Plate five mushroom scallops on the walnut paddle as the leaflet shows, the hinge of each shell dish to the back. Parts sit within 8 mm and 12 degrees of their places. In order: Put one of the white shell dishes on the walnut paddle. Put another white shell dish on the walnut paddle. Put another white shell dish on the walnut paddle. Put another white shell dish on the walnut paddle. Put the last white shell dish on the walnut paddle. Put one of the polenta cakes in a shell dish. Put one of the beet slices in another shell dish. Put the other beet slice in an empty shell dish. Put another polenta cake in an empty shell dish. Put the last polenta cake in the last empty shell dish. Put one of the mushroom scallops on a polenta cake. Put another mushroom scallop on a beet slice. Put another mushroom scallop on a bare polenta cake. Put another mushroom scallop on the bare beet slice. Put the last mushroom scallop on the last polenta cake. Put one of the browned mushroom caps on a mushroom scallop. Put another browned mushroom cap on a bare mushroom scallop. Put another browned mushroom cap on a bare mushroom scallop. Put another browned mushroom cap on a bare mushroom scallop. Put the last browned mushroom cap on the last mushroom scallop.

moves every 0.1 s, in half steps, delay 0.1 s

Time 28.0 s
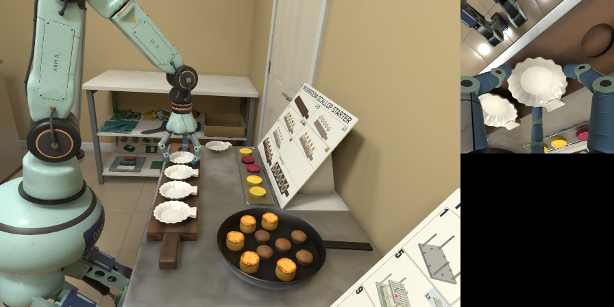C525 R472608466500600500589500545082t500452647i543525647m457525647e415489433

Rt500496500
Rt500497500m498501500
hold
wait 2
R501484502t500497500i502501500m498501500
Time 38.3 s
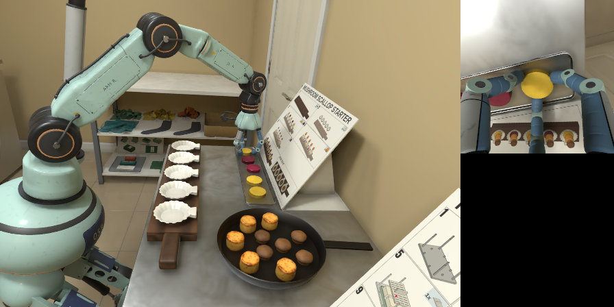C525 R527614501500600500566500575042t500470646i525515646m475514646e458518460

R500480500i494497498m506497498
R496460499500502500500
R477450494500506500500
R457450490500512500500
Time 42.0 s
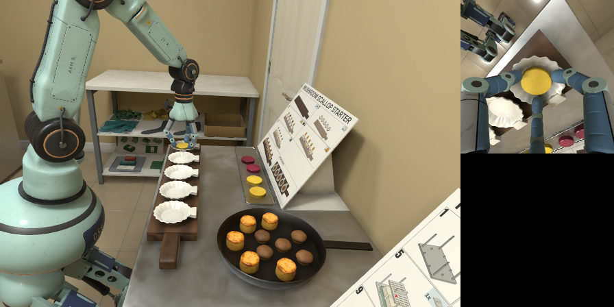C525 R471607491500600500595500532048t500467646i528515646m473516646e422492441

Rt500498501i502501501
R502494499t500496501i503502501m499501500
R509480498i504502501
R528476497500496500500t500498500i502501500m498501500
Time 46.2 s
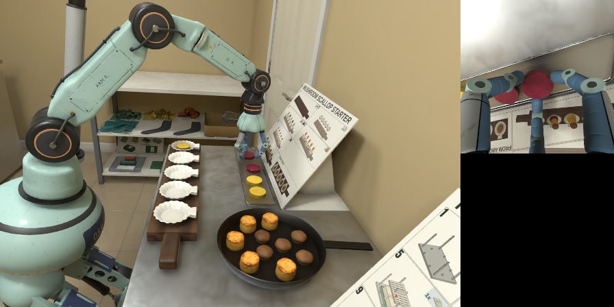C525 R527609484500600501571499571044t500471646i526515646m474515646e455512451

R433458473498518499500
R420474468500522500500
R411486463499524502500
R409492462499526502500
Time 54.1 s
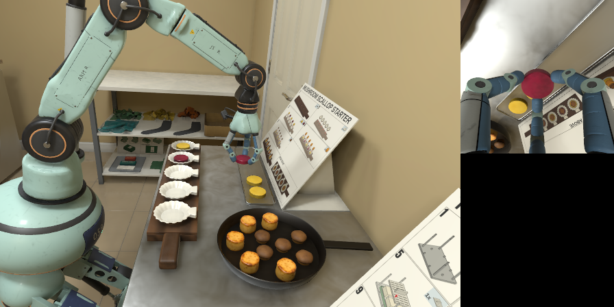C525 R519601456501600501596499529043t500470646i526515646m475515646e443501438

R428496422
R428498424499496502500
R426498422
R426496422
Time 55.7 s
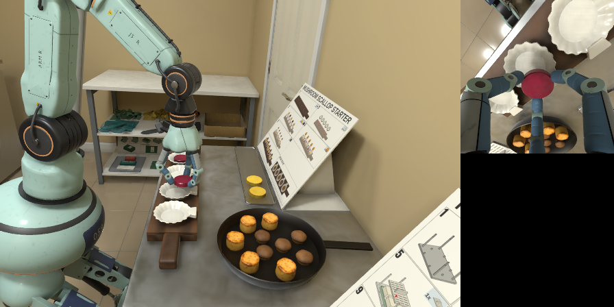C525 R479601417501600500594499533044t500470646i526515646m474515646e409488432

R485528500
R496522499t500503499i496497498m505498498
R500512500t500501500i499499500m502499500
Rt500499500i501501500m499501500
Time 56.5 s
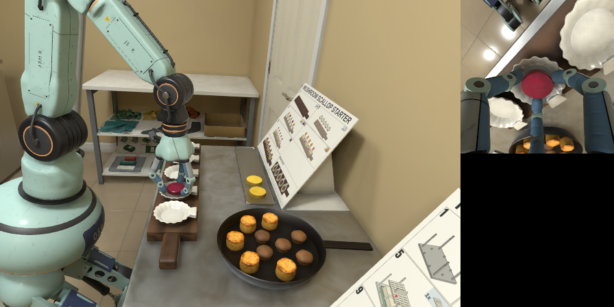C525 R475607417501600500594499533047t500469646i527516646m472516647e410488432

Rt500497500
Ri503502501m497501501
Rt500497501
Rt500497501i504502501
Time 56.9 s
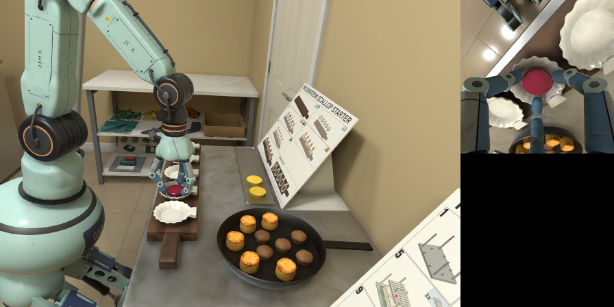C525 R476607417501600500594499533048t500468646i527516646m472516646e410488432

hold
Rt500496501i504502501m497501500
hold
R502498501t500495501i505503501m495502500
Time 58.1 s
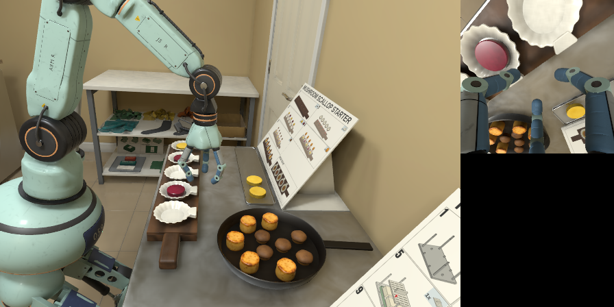C525 R495602428500600500589500546056t500464647i531518647m468518647e423492431

R593508553501472498500
R591506552501474498500
R589506552502478499500
R582506548502480499500
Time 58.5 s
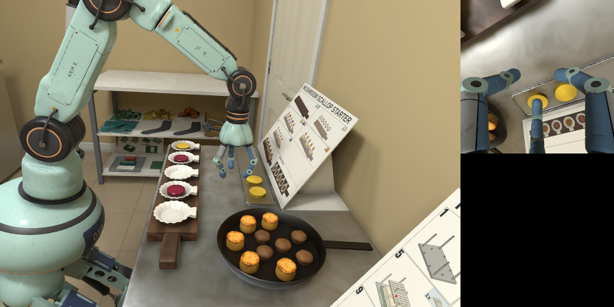C525 R516604440500600499577500563055t500464647i531518647m469518647e440499434

R563506534501486498500
R540504521501492498500
R518500509
hold
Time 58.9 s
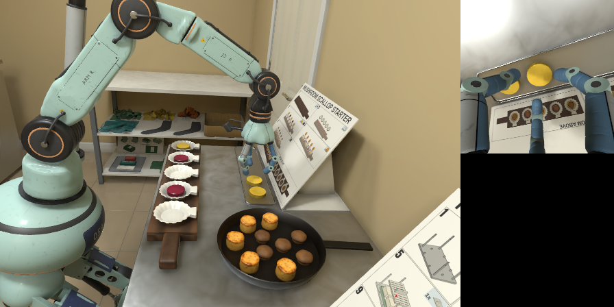C525 R530605448500600500570500572055t500465647i531518647m469518647e451507437

hold
hold
hold
R500524500500506500500
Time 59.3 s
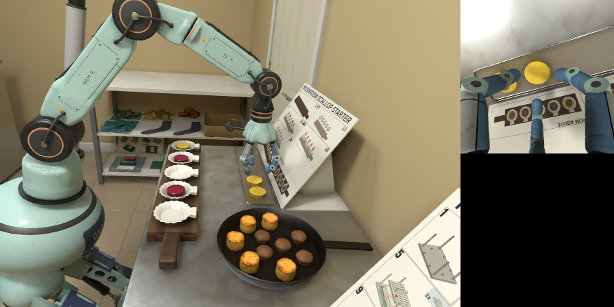C525 R531605448500600500570499572055t500465647i531518647m469518647e452507437

R499546502500510500500
R500548500500508500500
R500536500
R498518499
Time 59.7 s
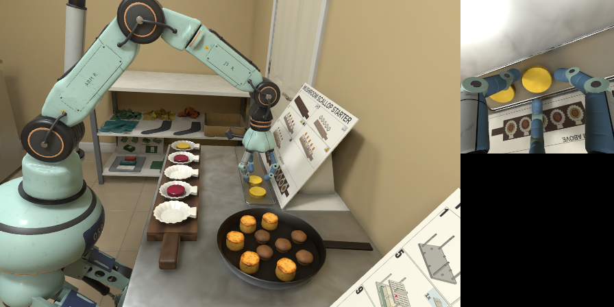C525 R531612448500600500573500568055t500465647i531518647m469518647e454509437

hold
R500500500
Rt500506500i495497500m506497500
Rt500512500i489494500m511494500
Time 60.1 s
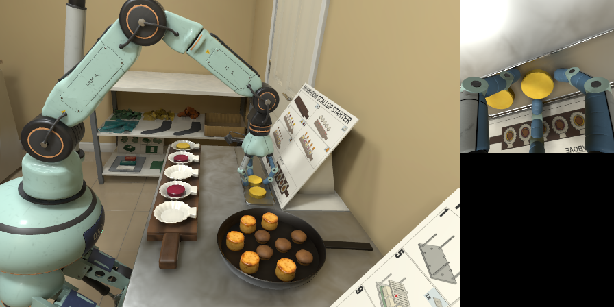C525 R530614448500600500573499568055t500465647i531518647m469518647e455510437

hold
Rt500503499i496498498m505497498
Rt500504497i493496496m507496496
hold
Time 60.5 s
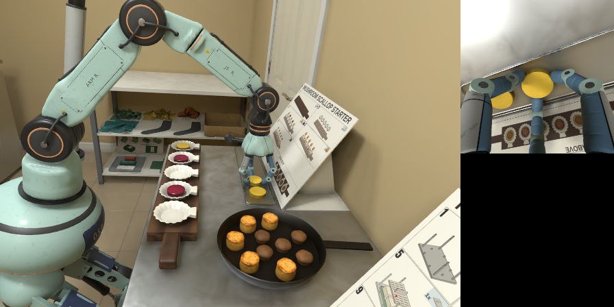C525 R530614448501600500573499568044t500471648i526515648m474515648e455510437

Ri494496498
hold
hold
R498476499
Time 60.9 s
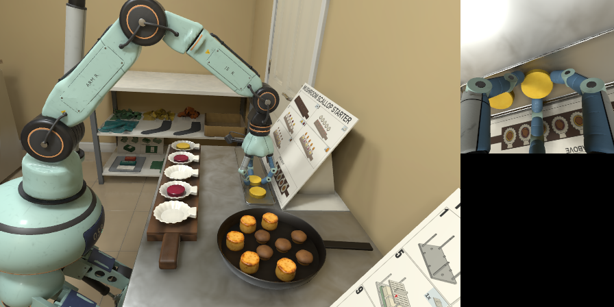C525 R530614448500600500573499568043t500471646i526514646m475515646e455510437

R490452497500502500500
R464444494500508500500
R437448489500514500500
R411462484500520500500
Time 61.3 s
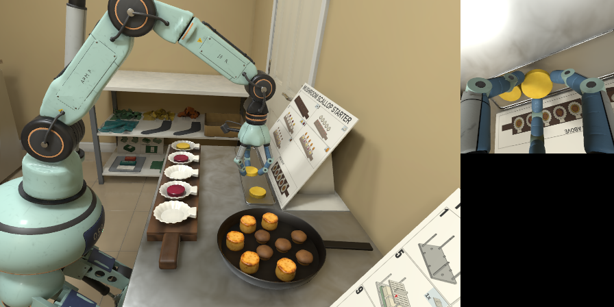C525 R525605447501600500576499565042t500471646i526514646m475514646e450505437

R395478481499526502500
R391488480499528502500
R389494480499530502500
R391496480499528502500
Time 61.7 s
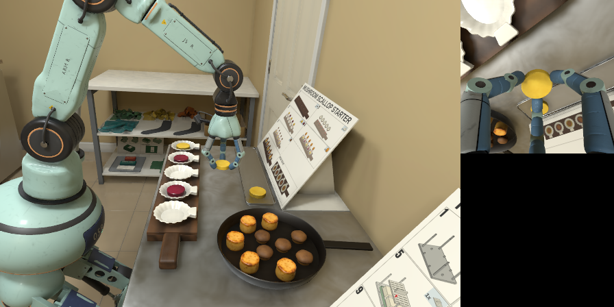C525 R502600443501600500587499549042t500471646i526514646m475514646e431494434

R400496481499524502500
R421496485499518502500i494498498m505497499
R444498491499512502500
R472500496
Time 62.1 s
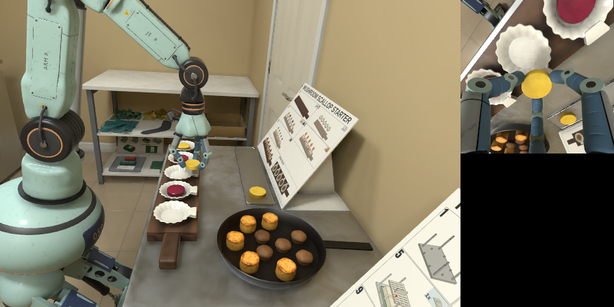C525 R483600440501600500594499534042t500471646i525514646m475514646e412489431

hold
hold
hold
R484504504
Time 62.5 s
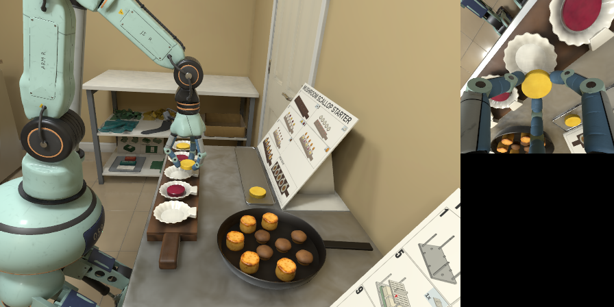C525 R481600440500600500594500533042t500471646i525514646m475514646e409488431

R471508509
R468518510
R475528508
R486528505
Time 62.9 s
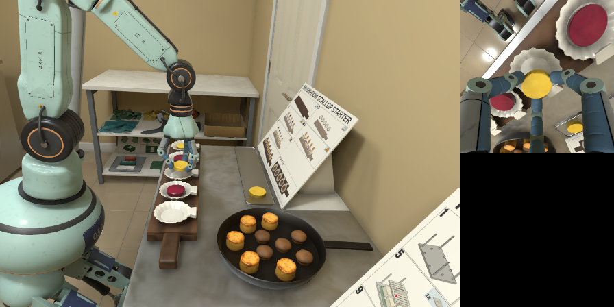C525 R475603441501600500594500533041t500471646i525514646m475514646e407488430

R496520501t500503500i496498499m504498499
R498510499t500501500i499499500m501499500
R500504500t500499500i501501500m499501500
Rt500497500i503502500m497502500
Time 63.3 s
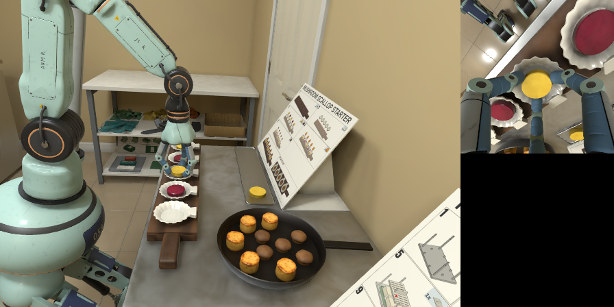C525 R474607442500600500594500533042t500471646i525515646m474514647e408488431

Rt500496500
Rt500497500
Ri502501500
Rt500498500m499501500
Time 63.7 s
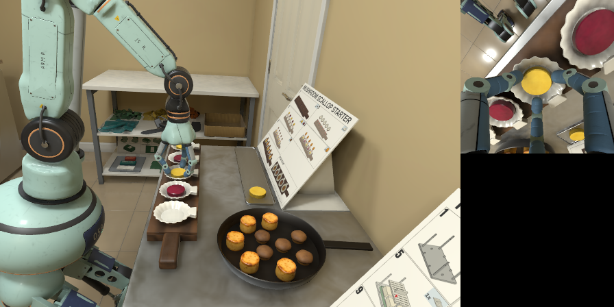C525 R474607442500600500594500533047t500469646i527516646m472516646e408488431

Ri502501500
Rt500498500m498501500
Rt500498500i502501500
hold
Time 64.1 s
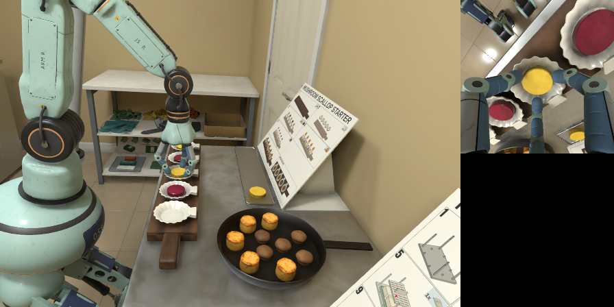C525 R474607442500600500594500533048t500468645i528516646m472516646e408488431

hold
Rt500498501i503501501
R502498501t500497501i504502501m497501500
R506486500t500496501
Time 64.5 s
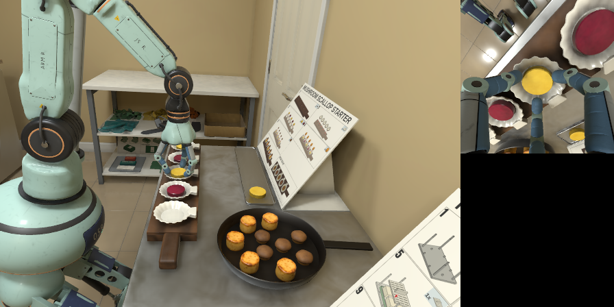C525 R474607442500600500594500533049t500468645i528516646m472516646e408488431

R518476497500498500500
R544478491500494500500t500499500i501501500
R570488488500490500500i499500500m500501500
R589498487500486500500i499500500
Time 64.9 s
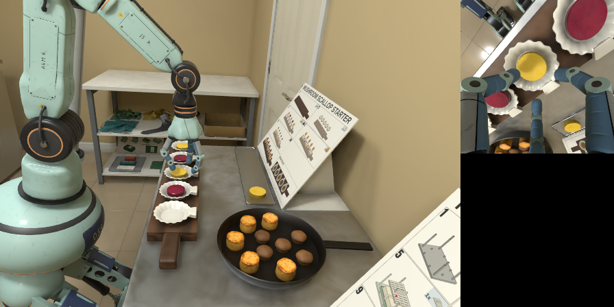C525 R481602440500600500593500536055t500464646i531518646m469517646e410488431

R598504483500482500500
R600506482501480498500
R600506482501480498500
R600506484501480498500
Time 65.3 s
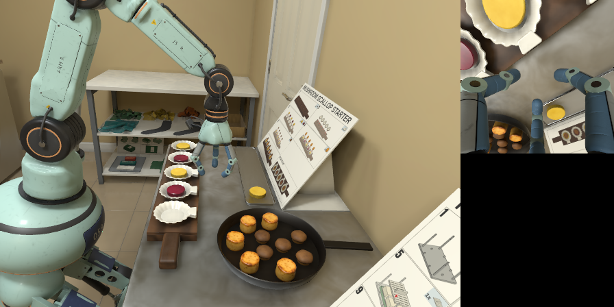C525 R502603437500600500588500548055t500464646i531518646m469518646e427493432

R600506484499480498500
R596506483499480498500
R587506485501484498500
R567506489501490498500
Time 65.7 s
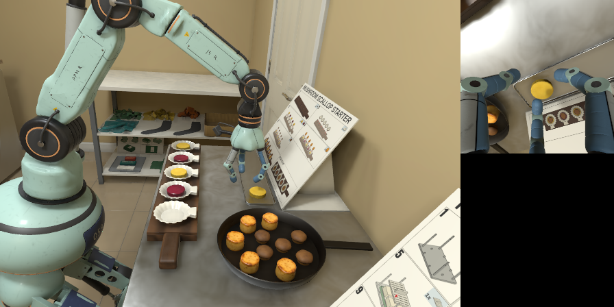C525 R523604433500600500579500561055t500464646i531518646m469518646e444501432

R545504494498494499500
R522502496498496499500
R504500499501498498500
hold
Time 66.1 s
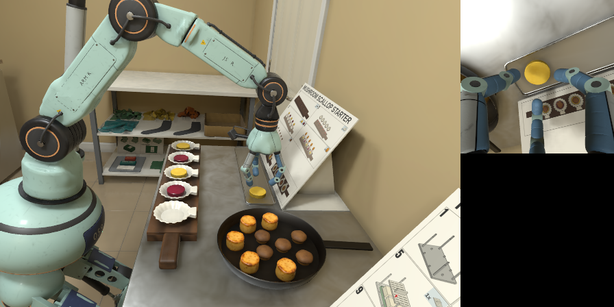C525 R532605431500600500576500564055t500464646i531518646m469518646e452507432

hold
hold
R500504500
R500524500500494500500
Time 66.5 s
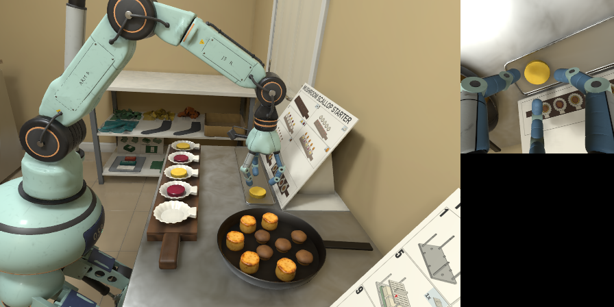C525 R532605432501600500576499564055t500464646i531518646m469518646e452507431

R500544500500490500500
R502546501
R500536500500498500500
R498518499
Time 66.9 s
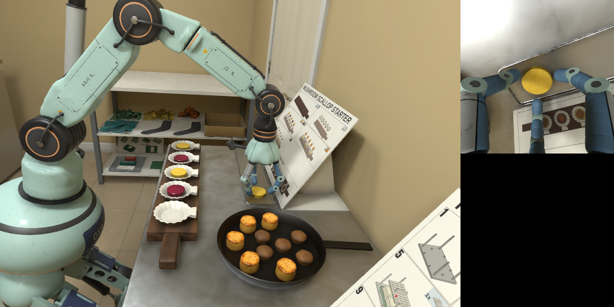C525 R532613432500600500574500568055t500464646i531518646m469518646e455509431

R500504500
R500500500
Rt500505500i495497500m504497500
Rt500511500i490494500m510494500
Rt500511500i490494500
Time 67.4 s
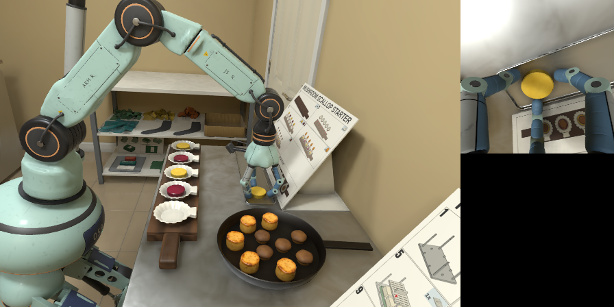C525 R532614432500600500573500568053t500465646i530517646m470517646e456510431

Rt500499500i499499500m501500500
Rt500502498i495497497m504498497
Rt500503498i494497497m506497497
Rt500507498i492496497m508496497
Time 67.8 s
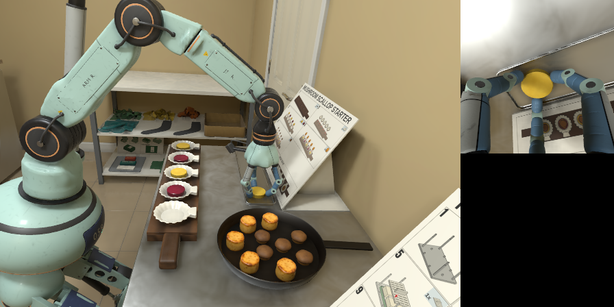C525 R532614432500600500573500568044t500470646i526514646m474515646e455510431

hold
Rm507496499
Rt500505499
hold
R500496500
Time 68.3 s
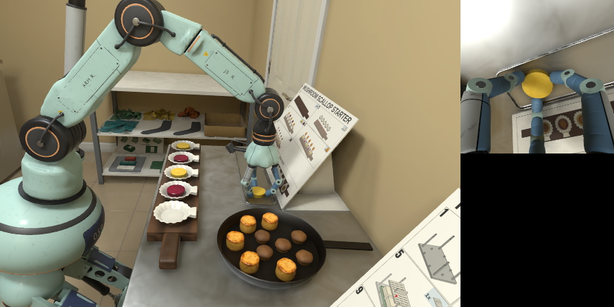C525 R532614432500600500573500568042t500471646i525514646m474515647e456510431

R498476499
R493456494
R475446479500506500500
R453448460500512500500
